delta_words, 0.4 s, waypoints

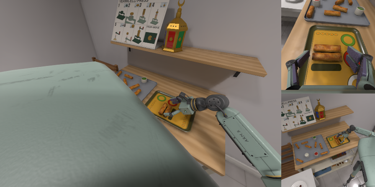R 179 461 375, -57 69 45, 55 -8 83, 105. Base. Head 58 42. Camera 512, 0 67 74, 100 0 0

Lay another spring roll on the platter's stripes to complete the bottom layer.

R left 62 up 28 away 51 tipaway 0 open 8 B500500500
